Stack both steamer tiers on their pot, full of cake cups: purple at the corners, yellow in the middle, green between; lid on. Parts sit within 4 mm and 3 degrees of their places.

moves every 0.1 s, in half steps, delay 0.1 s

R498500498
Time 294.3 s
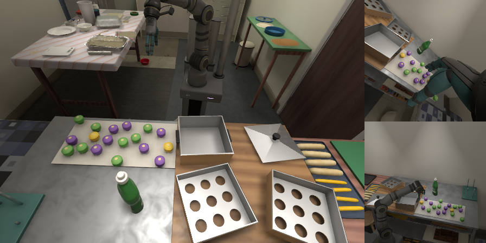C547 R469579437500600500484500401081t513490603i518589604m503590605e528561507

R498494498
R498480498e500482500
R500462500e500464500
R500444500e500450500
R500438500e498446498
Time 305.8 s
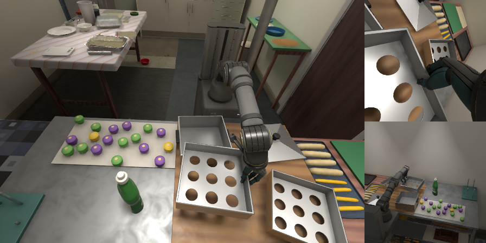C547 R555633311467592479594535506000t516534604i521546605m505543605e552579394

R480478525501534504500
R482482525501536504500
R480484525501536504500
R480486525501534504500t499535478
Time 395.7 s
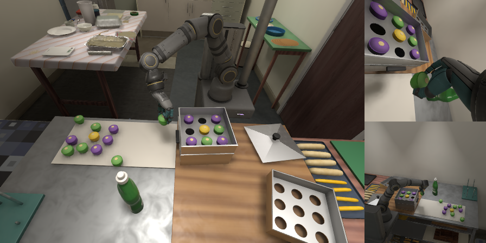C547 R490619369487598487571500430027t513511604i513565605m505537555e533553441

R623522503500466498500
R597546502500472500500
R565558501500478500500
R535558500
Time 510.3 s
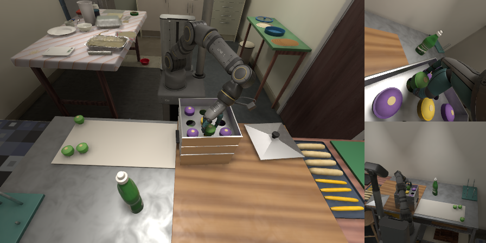C547 R528618354500600500412500452027t513512604i512565605m505538554e514562438

R500528500
R500524500
R498516500
hold
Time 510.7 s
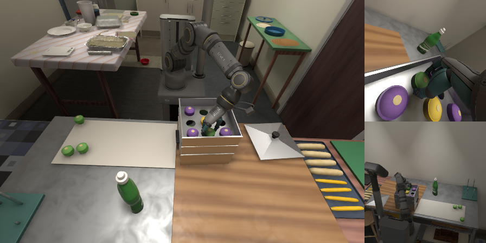C547 R529623354500600500412500452027t513512604i512565605m505538554e515563437

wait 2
Rt501505500i501494500
Rt500502500i500498500
Rt500499500i500501500
Rt500499500i500501500
Rt500498500i500502500
Rt500497500i500502500
Rt500495500i500506500m500500501
Rm500499504
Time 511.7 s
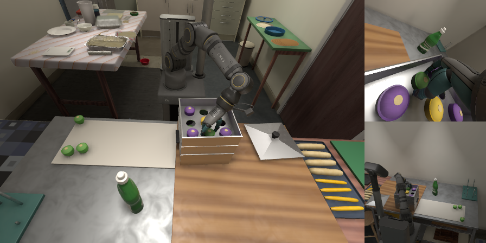C547 R529623354500600500412500452033t513508604i512569605m505538555e514563437

Rm500499506
Rm500499506
R498496500
R498480502m500500502
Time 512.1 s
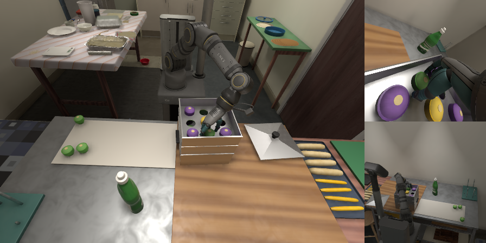C547 R529623354500600500412500452037t513505604i512573605m505536561e514563437

R498460502
R495432503500498500500
R487412504
R455414504500494500500
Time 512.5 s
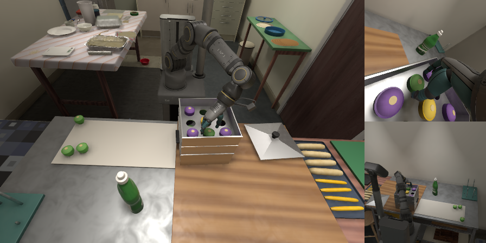C547 R528614354500600500413500451037t513505604i512573605m505536562e514561439

R416430504502492500500
R382462502502490500500
R366490503500488500500
R361512505500488500500
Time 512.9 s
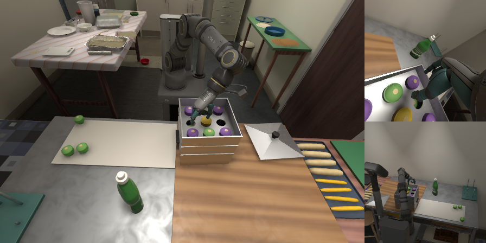C547 R512606354500600500415500447037t513505604i512573605m505536562e506556444

R359524504500486500500
R359530504500486500500
R359532504500484500500
R361532505500484500500
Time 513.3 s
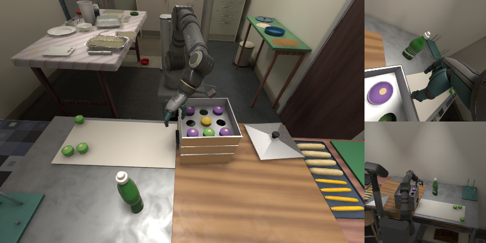C547 R489610355500600500420500440037t513505604i512573605m505536562e498552450

R361532505500484500500
R361532505500484500500
R359532504500484500500
R361532505500482500500
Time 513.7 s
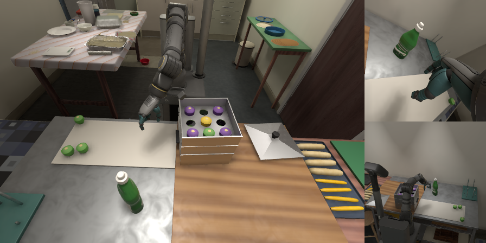C547 R467616356500600500426500433037t513505604i512573605m505536562e493551451

R361532505500482500500
R361532505498482500500
R359532504498484500500
R359532504498484502500
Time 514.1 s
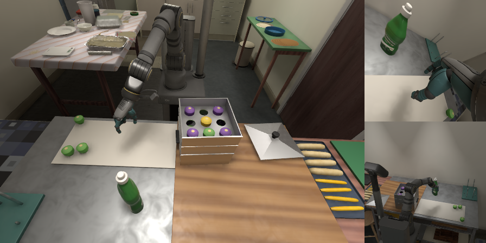C547 R444621356501600500433501426037t513505604i512573605m505536562e486552448

R360532502500484502500
R362532503500484502500
R361534505500484500500
R363540505500484500500
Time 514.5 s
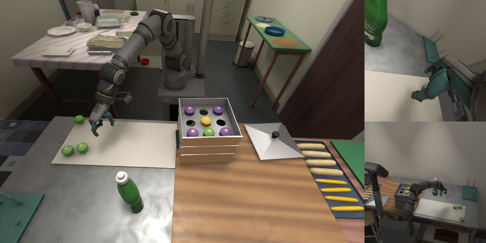C547 R421627357500600501440501420037t513505604i512573605m505536562e474558443

R365546505498484500500
R373560505498486500500
R386572505498486500500
R410584503500488502500
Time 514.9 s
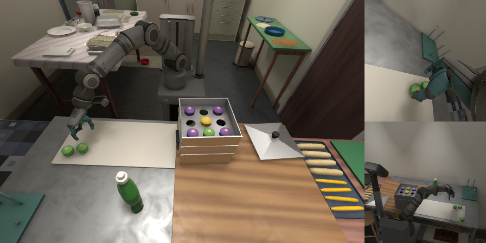C547 R400636357501600500447501415037t513505604i512573605m505536562e459568440

R437588501500490502500
R464576500
R484558501
R494534501
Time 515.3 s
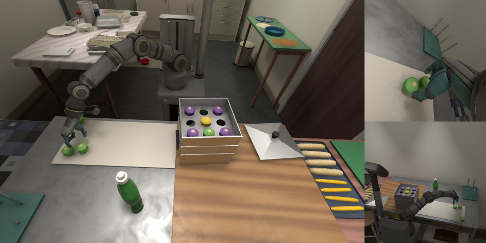C547 R391649357500600500451500413037t513505604i512573605m505536562e451578438

R500518500
R500506500
hold
R500500500
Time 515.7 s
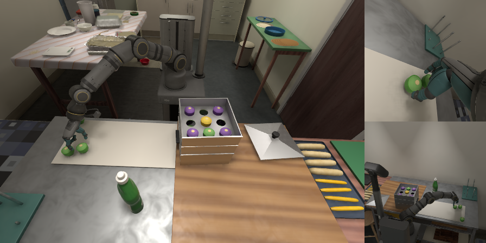C547 R391651358500600500451500413037t513505604i512573605m505536562e450579437

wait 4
R502500500
hold
hold
R502498498
hold
hold
R500500500
R502508500
R502520500
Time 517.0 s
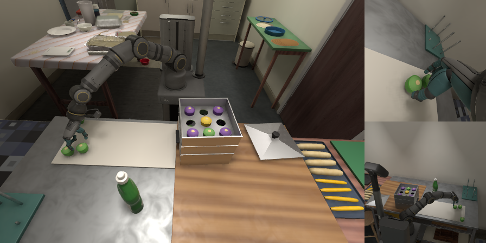C547 R391651357500600500451500413037t513505604i512573605m505536562e451579437

R502530500
R502536500
R502532500
R500524500
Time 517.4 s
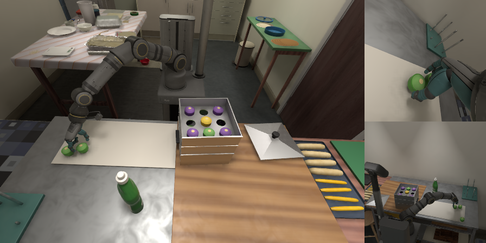C547 R392656358500600500451500413037t513505604i512573605m505536562e450580437

R500514500
hold
hold
hold
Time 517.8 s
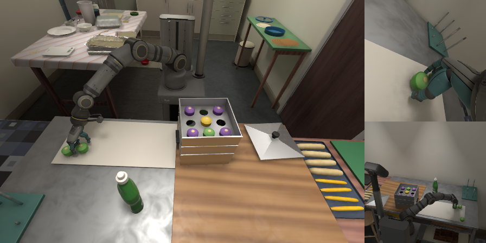C547 R392658358500600500451500413037t513505604i512573605m505536562e449581437

hold
Rt500505500i500496500
hold
Rt500505500i500496500
Rt500504500i500495500
Rt500504500i501495500
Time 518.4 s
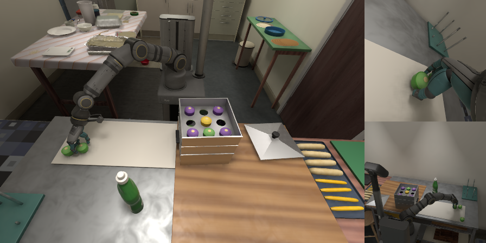C547 R392658358500600500451500413030t513510604i512569605m505536562e449581437

Rt500504500i501495500
Rt500501500i500498500
Rt500505500i500495499m500500499
Rt500507499i500493499m500500497
